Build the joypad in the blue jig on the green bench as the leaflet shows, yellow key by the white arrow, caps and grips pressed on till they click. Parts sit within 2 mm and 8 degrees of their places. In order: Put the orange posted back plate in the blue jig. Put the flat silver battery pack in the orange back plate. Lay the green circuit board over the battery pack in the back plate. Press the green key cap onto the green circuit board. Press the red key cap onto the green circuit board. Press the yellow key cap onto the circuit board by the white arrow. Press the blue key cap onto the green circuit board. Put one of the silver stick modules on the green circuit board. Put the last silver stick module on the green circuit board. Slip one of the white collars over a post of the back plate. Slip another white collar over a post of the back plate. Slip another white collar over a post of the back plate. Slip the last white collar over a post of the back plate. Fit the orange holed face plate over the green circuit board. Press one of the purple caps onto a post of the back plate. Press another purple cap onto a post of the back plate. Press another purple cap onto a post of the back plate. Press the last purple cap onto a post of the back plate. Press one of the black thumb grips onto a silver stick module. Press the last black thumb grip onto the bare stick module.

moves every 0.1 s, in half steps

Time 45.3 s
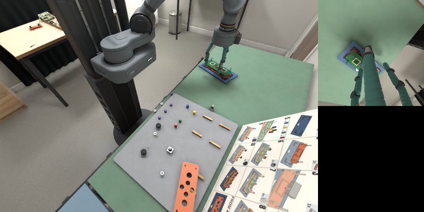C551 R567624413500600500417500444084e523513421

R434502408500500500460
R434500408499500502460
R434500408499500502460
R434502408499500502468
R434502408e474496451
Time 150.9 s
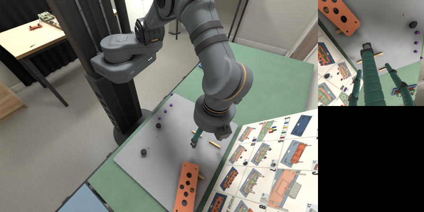C551 R532623310506599511404503529100e507524351

R445504404
R446504402
R447504405
R449506410
R456506424
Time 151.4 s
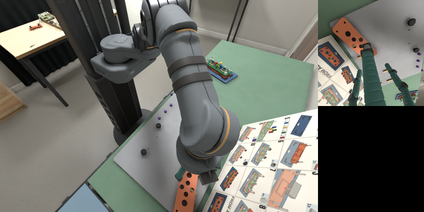C551 R518624284506599511404503529100e499532330

R465508438
R475512453
R482516467
R490520482
R495520491
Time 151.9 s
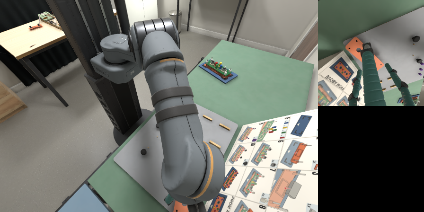C551 R512628273507599511404503529100e494538320

R499514497
hold
hold
hold
hold
R502514501
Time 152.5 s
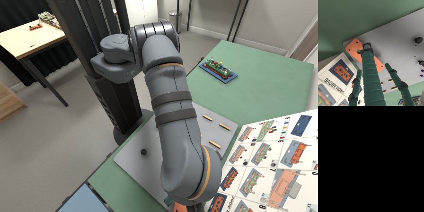C551 R512630272507599510404503529100e494539320

R504528502
R503530503e505524503
R501522503e503516508
R502512501498500499500
hold
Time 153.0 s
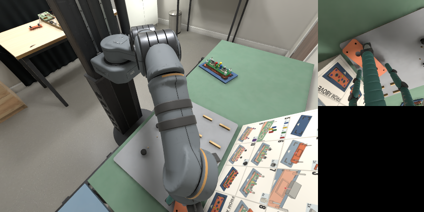C551 R512636273507599510404504529100e495543320

R500500500
R500498500500500500472
hold
R500500500
hold
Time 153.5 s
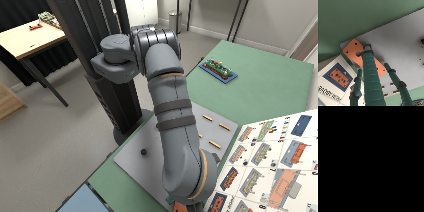C551 R512636273507599510404504529089e495543320

hold
hold
hold
hold
hold
hold
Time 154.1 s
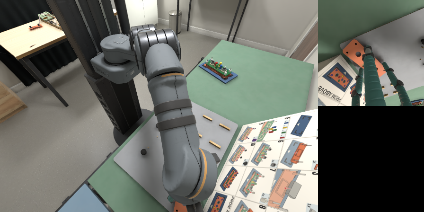C551 R512636273507599510404504529081e495543320

R502480505500498500500
R508460517500496500500
R519458549497488501500
R532468579496478500500
R542480596496472500500
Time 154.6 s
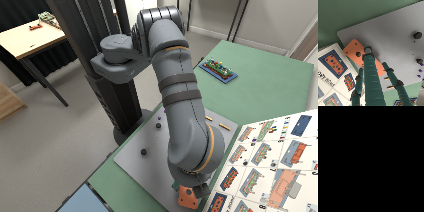C551 R516628282507599508402505520081e498534330

R542488601497472503500
R541494603498472504500
R543494603499472502500
R543494603497472501500
R541494603497472503500
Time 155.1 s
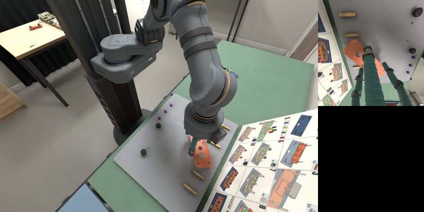C551 R527626310505600505400505494081e505522353

R542494601497470503500
R543494602497470503500
R543492602497472501500
R543492603497472501500e516484580
R541492603499472502500e515488577
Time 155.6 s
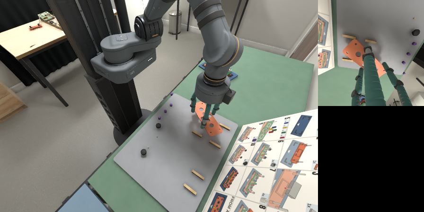C551 R539624337503600502406503467081e510516375

R543494603498472504500
R543494602497472503500
R543494602497472503500
R543494602499480502500
R543494603502488501500
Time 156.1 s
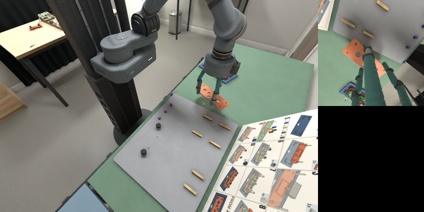C551 R550623365500600499416499445081e514512395

R543494603502494501500
R543492603
R543492602
R543494602501500498500
R543494603
